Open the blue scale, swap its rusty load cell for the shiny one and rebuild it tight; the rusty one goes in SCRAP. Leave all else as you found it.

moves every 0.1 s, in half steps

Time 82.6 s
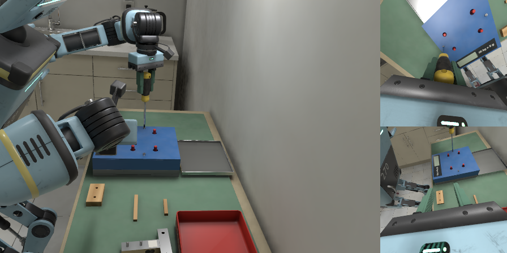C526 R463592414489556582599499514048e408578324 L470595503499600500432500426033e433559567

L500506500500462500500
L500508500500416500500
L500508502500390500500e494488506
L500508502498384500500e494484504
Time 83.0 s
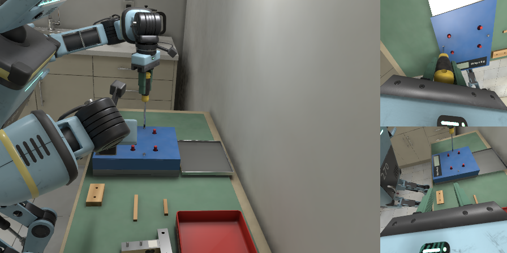C526 R463592414489556582599499514048e408578324 L470595503499600500476500403033e432557568

L502508502500382500500e494486504
L502508500500384502500e494484502
L500508500500384502500
L500508500500382500500
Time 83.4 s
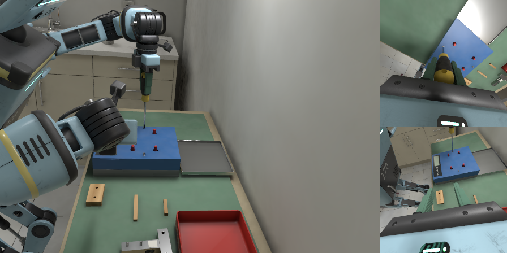C526 R463592414489556582599499514048e408578324 L470595503500600499558499418033e431554568

L500508500500382500500
L500508500500382502500
L500508500500384502500e492482502
L500508502500384500500e492478500
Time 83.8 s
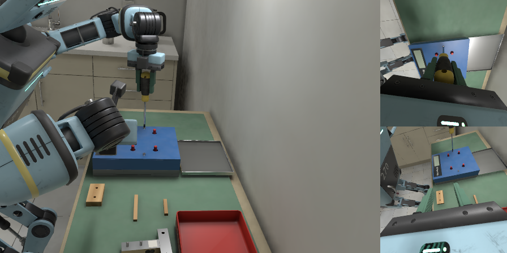C526 R463592414489556582599499514048e408578324 L470595503500600499600500490033e429550568

L498508502500382500500e492480500
L500508500500382502500e492482500
L500508500500382502500e494482496
L500508500500384502500e492480498
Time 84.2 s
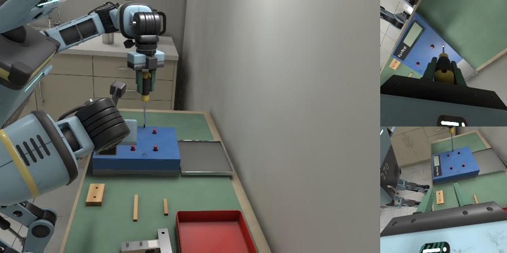C526 R463592414489556582599499514048e408578324 L470595504501600500580500561033e428546568

L498508500500384500500e492478496
L498508500500382500500e492480496
L500508500498382502500e494482494
L500508500498384502500e492478494
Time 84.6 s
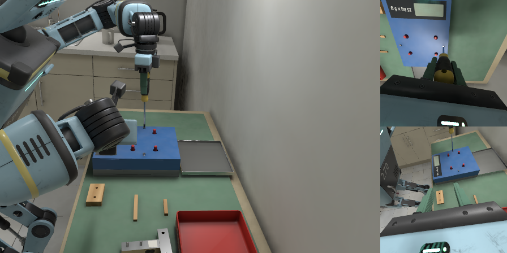C526 R463592414489556582599499514048e408578324 L470595504501600500496500600033e426541567

L500508500500382502500e492476490
L500508498500386502500e492478490
L500508500500422500500
L500506500500466500500
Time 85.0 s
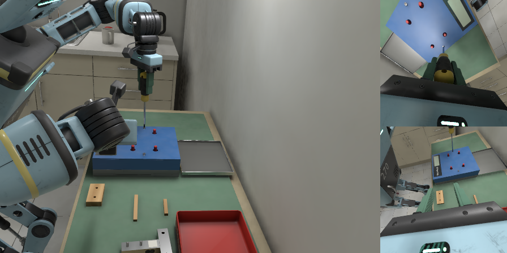C526 R463592414489556582599499514048e408578324 L470595504500600501432500573033e424536565

L500500500
L500492500500502500500
L500490500500538500500
L500494500500584500500
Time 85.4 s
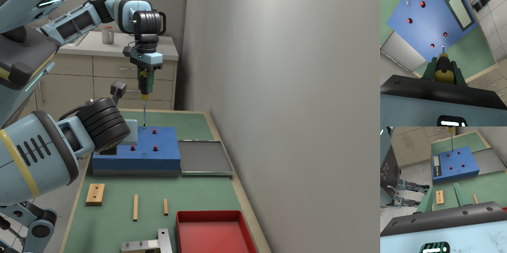C526 R463592414489556582599500514048e408578324 L470594504501600501429500571033e424536565

L500500500500608500500
L500500500500614500500e508522508
L500500500500614500500
L500500500502614500500
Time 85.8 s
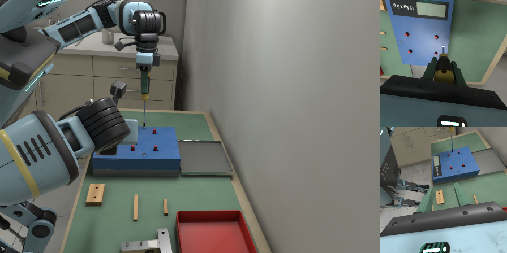C526 R463592414489556582599499514048e408578324 L470594504501600500501500600033e426542567

L500500500502614500500e508520504
L500500500500616500500
L500498500500616500500
L500500500500616500500e508520502
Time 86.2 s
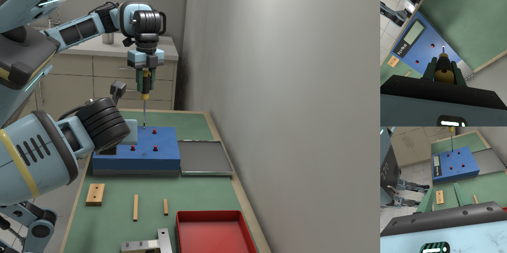C526 R463592414489556582599499514048e408578324 L470594504501600500576500565033e428547568

L500500500500614500500
L500500500500614500500
L500500500500616500500e506520502
L500500500502616500500
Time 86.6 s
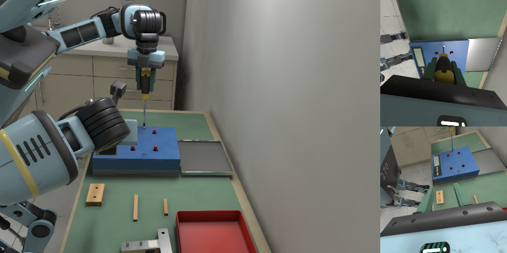C526 R463592414489556582599500514048e408578324 L470594504500600499597500475033e430551569

L500500498502614498500
L500500498500614500500e506514498
L500500500500616500500
L500500500500616500500
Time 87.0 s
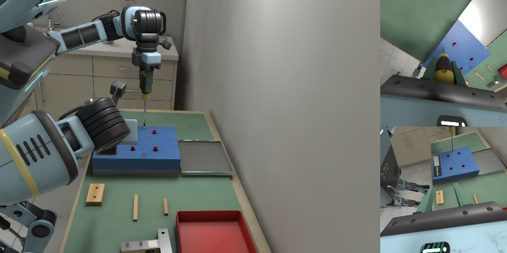C526 R463591414489556582599499514048e408578324 L470593503500600499544499410033e431555568

L500500500502616500500e506514496
L500498500502616500500
L500498500502616500500
L500500500500612500500e504512498
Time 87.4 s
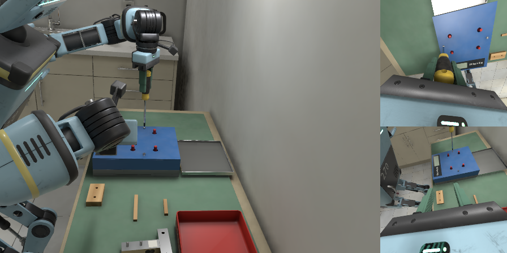C526 R463592414489556582599499514048e408578324 L470593503499600500461500408033e433558567

L500502500500576500500
L500504500500530500500
L500508500
L500512500500500500500
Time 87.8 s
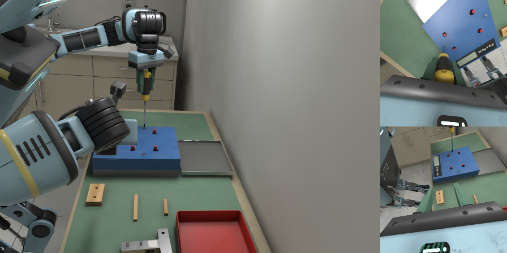C526 R463592414489556582599499514048e408578324 L470594503499600500432500426033e433559567

L500510500
hold
L500506500500500500500
hold
L500506500500496500500
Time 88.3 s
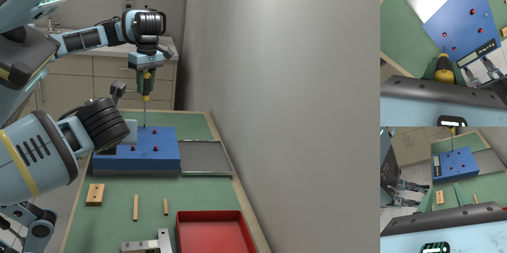C526 R463592414489556582599499514048e408578324 L470595503499600500432500426033e433560567

L500508500500462500500e494484504
L500508502500416500500e488470507
L500508502498390500500e488472507
L500508502500384500500e492482504
